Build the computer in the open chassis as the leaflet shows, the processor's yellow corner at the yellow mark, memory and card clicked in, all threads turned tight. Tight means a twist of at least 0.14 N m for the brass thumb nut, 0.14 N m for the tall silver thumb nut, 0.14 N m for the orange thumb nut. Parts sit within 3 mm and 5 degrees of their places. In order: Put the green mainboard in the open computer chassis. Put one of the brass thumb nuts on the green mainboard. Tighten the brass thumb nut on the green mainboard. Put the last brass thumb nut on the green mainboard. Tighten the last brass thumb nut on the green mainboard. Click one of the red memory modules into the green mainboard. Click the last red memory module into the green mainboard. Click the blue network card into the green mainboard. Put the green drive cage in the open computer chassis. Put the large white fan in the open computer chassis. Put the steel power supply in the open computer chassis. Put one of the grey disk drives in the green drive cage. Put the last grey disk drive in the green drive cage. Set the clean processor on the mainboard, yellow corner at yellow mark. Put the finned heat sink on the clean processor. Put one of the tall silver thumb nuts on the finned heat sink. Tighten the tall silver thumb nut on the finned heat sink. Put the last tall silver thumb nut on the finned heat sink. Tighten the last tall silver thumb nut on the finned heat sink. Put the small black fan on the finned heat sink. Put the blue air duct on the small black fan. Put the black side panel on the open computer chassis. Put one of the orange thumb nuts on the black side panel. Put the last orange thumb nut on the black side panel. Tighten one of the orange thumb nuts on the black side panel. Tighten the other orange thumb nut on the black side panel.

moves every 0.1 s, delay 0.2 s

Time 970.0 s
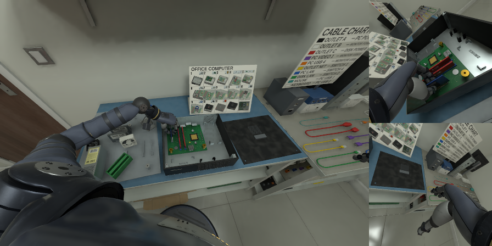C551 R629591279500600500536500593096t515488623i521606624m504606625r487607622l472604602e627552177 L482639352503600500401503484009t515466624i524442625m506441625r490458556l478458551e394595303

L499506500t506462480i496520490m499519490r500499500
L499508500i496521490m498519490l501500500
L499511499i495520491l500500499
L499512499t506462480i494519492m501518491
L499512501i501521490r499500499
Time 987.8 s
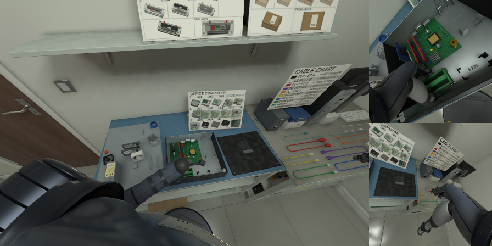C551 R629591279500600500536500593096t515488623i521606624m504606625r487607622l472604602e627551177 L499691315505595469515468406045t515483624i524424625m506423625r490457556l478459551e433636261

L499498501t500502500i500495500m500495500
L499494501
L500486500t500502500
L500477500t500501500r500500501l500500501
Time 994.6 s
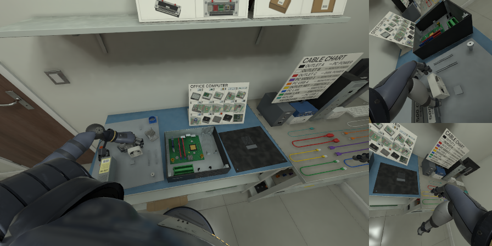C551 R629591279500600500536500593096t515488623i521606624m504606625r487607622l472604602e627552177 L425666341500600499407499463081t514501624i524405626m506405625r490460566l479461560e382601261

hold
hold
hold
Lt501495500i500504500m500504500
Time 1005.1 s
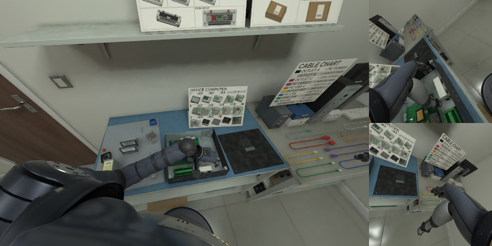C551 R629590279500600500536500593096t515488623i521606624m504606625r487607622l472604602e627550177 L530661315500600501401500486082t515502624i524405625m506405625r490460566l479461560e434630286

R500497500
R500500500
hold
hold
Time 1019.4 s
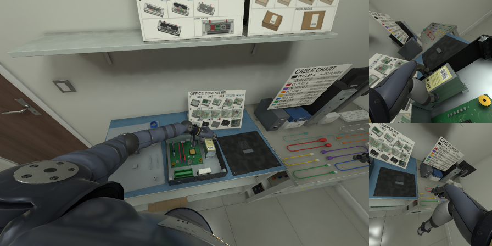C551 R629591279500600500536500593096t515488623i521606624m504606625r487607622l472604602e627552177 L540677360524597501404524484052t515488625i524421625m506421625r490457556l478458551e442612316

L501500501
L499502501
L499502500
L499500501
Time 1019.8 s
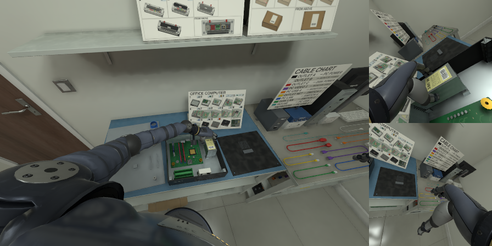C551 R629591279500600500536500593096t515488623i521606624m504606625r487607622l472604602e627552176 L540678360527596498405526484052t515488625i524421625m506421625r490457556l478458551e444613315

L499499502
L499498502
L499498501501500500500
L499498500502500500500
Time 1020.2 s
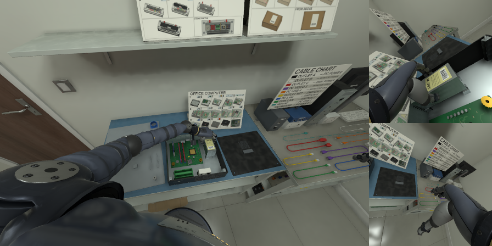C551 R629591279500600500536500593096t515488623i521606624m504606625r487607622l472604602e627552176 L540679361526596498405526484052t515488625i524421625m506421625r490457556l478458551e444614315

L499500499503500500500
L500501499503500500500
L500501498503500500500
L500500498
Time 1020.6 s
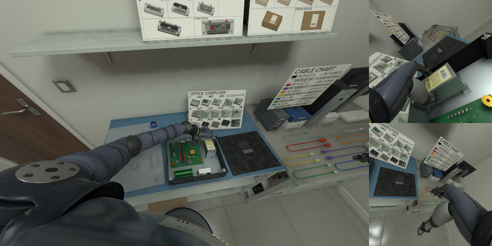C551 R629591279500600500536500593096t515488623i521606624m504606625r487607622l472604602e627552177 L540680361526596502405526485052t516488625i524421625m506421625r490457556l478458551e444614315

L500500498
L500500498501500500500
hold
hold
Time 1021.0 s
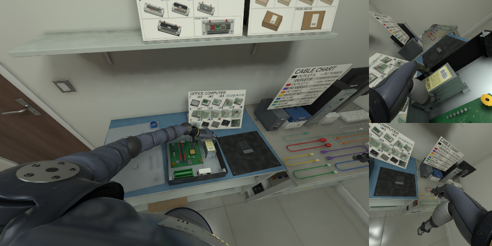C551 R629591279500600500536500593096t515488623i521606624m504606625r487607622l472604602e627552176 L541681360526596504405527485052t516488625i524421625m506421625r490457556l478458551e444615314

L499498500
hold
hold
hold
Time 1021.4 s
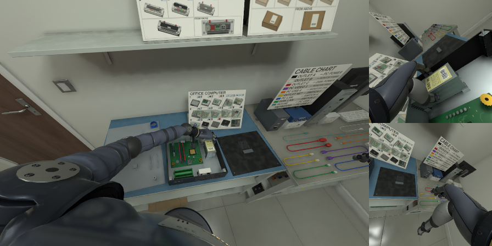C551 R629591279500600500536500593096t515488623i521606624m504606625r487607622l472604602e627552176 L540681360526596504405527485052t516488625i524421625m506421625r490457556l478458551e444615314

L500499499
L500501499
L499503499500500501500
L499505500
L499504500
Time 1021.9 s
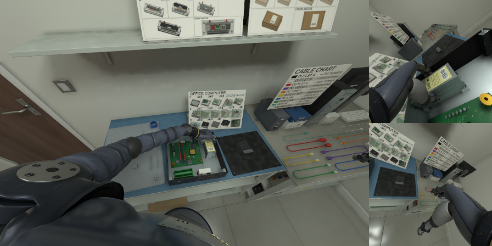C551 R629591279500600500536500593096t515488623i521606624m504606625r487607622l472604602e627552176 L541682360526597504405526486052t515488625i524421625m506421625r490457556l478458551e445615314

L499502500500501500500
L499501499
hold
hold
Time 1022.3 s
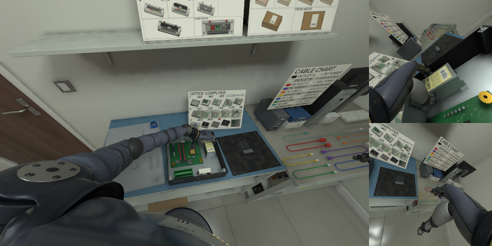C551 R629591279500600500536500593096t515488623i521606624m504606625r487607622l472604602e627552177 L541684361526597504404526486052t516488625i524421625m506421625r490457556l478458551e446616314

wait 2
L499503499t501478497i499510499m500509498
Lt500501500i500501500m500501500
L498502499t500502500i500499500m500499500
Lt500503500i500498500m500498500
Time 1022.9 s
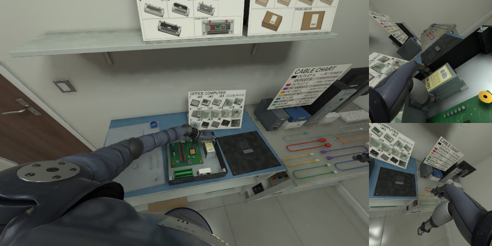C551 R629591279500600500536500593096t515488623i521606624m504606625r487607622l472604602e627552177 L541684361526597504404526486054t515488625i524420625m506420625r490457556l478458551e446616314

Lt500503500i500497500m500497500
L498501500t500508499i500493500m500493500r500501502l500501501
L498500500t500504500i500493500m500492500r500504503l501503503
L499499500t500501500m500492500r500501505l500501504
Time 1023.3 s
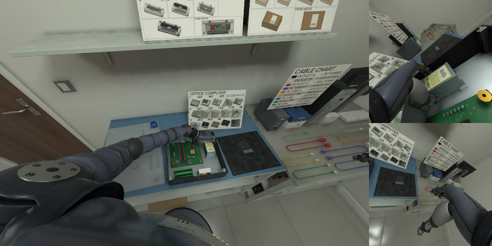C551 R629591279500600500536500593096t515488623i521606624m504606625r487607622l472604602e627552177 L540684360526597504404526486063t515493625i524415625m506416626r490457556l478458551e445616313

L500497500t500498500i500501500m500494499r500501504l500501503
L501495500t500497500i500504500m500494499r500499505l500499504
L501490500r500501505l501501504
L501486500l501501504e493493507
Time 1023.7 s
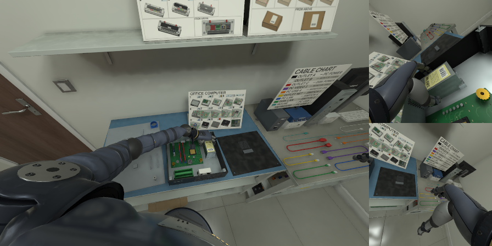C551 R629591279500600500536500593096t515488623i521606624m504606625r487607622l472604602e627552177 L539684360525597504404526486067t515494624i524412625m506412625r490459562l478460555e445616313

L501487501r500500502e494493507
L500491500m500502501r500500501
L500495500m500506501
hold
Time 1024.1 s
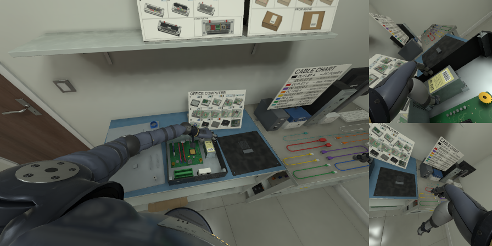C551 R629591279500600500536500593096t515488623i521606624m504606625r487607622l472604602e627552177 L539679360526597504404526486067t515493624i524414625m506408625r490460566l479461559e442613316

Lm500504500
hold
hold
Le501505495
Le504511489
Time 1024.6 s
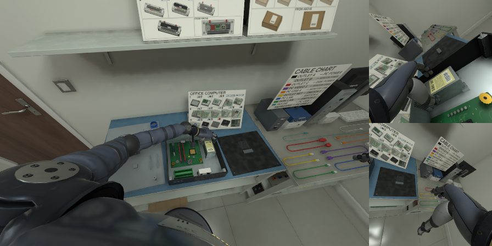C551 R629591279500600500536500593096t515488623i521606624m504606625r487607622l472604602e627552177 L540678360526597504404526486064t515493624i524414625m506414625r490460566l479461559e442613316

L500500499e505513486
Le506513486
Le508512485
hold
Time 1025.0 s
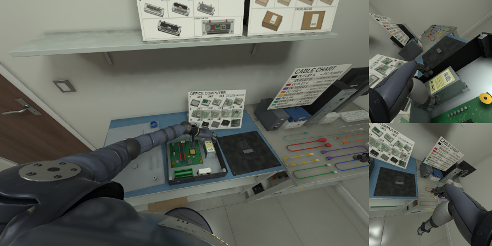C551 R629591279500600500536500593096t515488623i521606624m504606625r487607622l472604602e627552177 L540678360526597504404526486064t515493624i524414625m506414625r490460566l479461559e444618311

Le503504495
hold
hold
hold
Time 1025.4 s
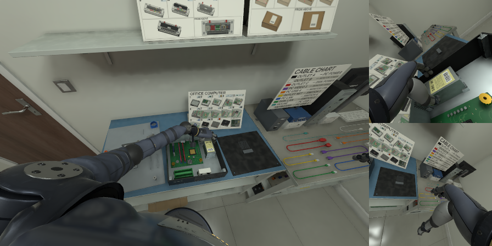C551 R629591279500600500536500593096t515488623i521606624m504606625r487607622l472604602e627552177 L540678360526597504404526486064t515493624i524414625m506414625r490460566l479461559e446621308

hold
L499497500t500492500i500508500m500508500
L499494500t500488500i500512500m500512500
L496489500500498500500t500489500i500512500m500512500
L490484499500496500500t500490500i500512500m500512500
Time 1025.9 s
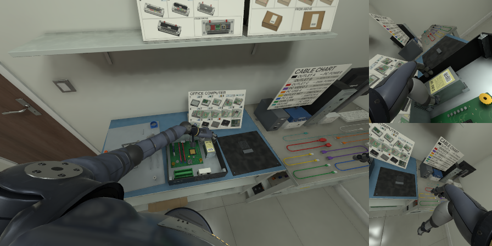C551 R629591279500600500536500593096t515488623i521606624m504606625r487607622l472604602e627552177 L539677360526597504404526486056t515489625i524419626m506418626r490460566l479461559e445620308

L479483497500492501500t500490500m500510500
L468485496499489502500t500491500i500506500m500506500
L457489496499485502500t500498499m500503499
L450494495499481503500t501485496i499511498m500509497r500500498l500500499
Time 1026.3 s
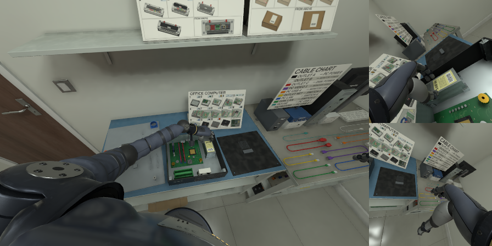C551 R629591279500600500536500593096t515488623i521606624m504606625r487607622l472604602e627552177 L533671359524597506406525478028t515476625i524432626m506433626r490460566l479461559e433620305

L446497494498480503500t500496499i499503499m500503499r499500500l501500500
L446497494498480503500t501485496i499507498m500507498r500500498l500500498
L446498494498480503500t499506502i501495501m500496502r500500501l500500501
L446498494498480503500i501496501
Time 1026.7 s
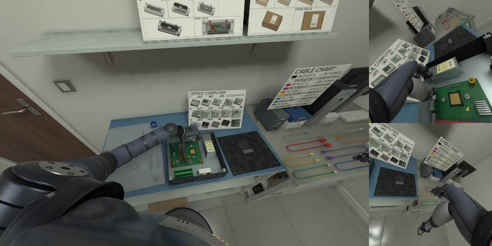C551 R629591279500600500536500593096t515488623i521606624m504606625r487607622l472604602e627552177 L511668358518598510414520453012t516466623i523439624m506439624r490460565l479461559e416621294

L446499495498480503500e475499465
L446499495497479503500
L445501495497479503500
L445502495497480502500
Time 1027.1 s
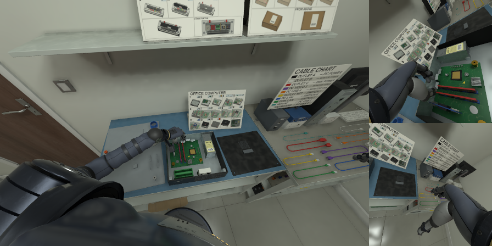C551 R629591279500600500536500593096t515488623i521606624m504606625r487607622l472604602e627552177 L487667355511599511432516428020t515471624i524436625m506436625r490460566l479461560e404620279

L445503495497480502500
L445504495497480502500
L445505495496479502500
L445505495496479502500
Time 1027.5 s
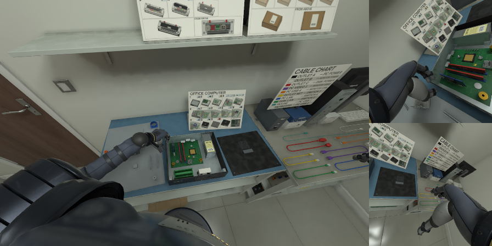C551 R629591279500600500536500593096t515488623i521606624m504606625r487607622l472604602e627552177 L463667353505599510456511411021t515471624i524435625m506435626r490460566l479461560e396616265

L445505495496480502500
L445506495496480501500
L445507495497479501500
L446508495497480501500
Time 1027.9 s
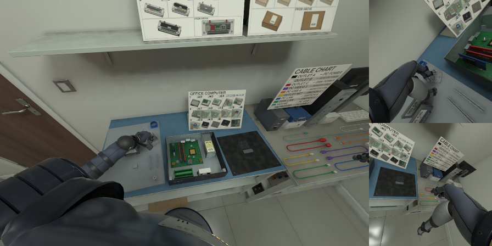C551 R629591279500600500536500593096t515488623i521606624m504606625r487607622l472604602e627552177 L439669351501600505485506401021t515471624i524435625m506435626r490460566l479461560e392614255

L452508495497482500500
L460509496497485500500
L472508498498489500500
L483506499499493500500
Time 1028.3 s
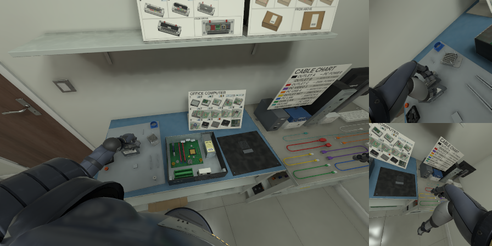C551 R629591279500600500536500593096t515488623i521606624m504606625r487607622l472604602e627552177 L418672348501600501513501401021t515471624i524435625m506435626r490460566l479461560e393613248

L492504499
hold
hold
L500500500
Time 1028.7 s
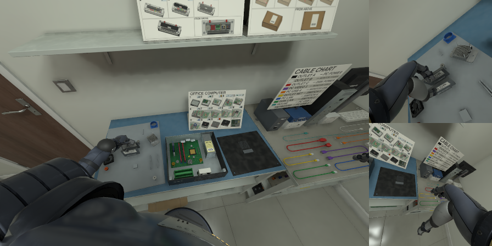C551 R629591279500600500536500593096t515488623i521606624m504606625r487607622l472604602e627552177 L411674348501600500522500402021t515471624i524435625m506435626r490460566l479461560e393614247

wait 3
L500502500
L500505500499500500500
L500509500
L500512500
L501512500
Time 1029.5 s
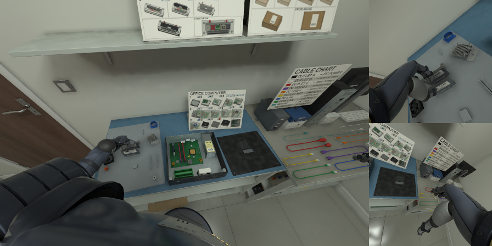C551 R629591279500600500536500593096t515488623i521606624m504606625r487607622l472604602e627552177 L411676348501600499522499402021t515471624i524435625m506435626r490460566l479461560e394614248

L501508500
L500504500
hold
hold
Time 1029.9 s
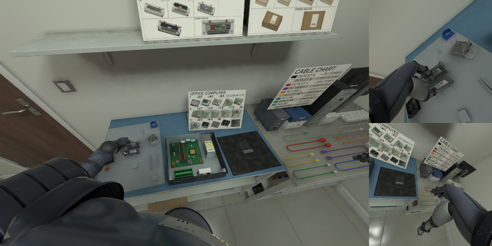C551 R629591279500600500536500593096t515488623i521606624m504606625r487607622l472604602e627552177 L411680348501600499522499402021t515471624i524435625m506435626r490460566l479461560e395616248

hold
Lt500494500i500504500m500505500
hold
Li500505500m500506500
Lt500495500i500505500m500505500
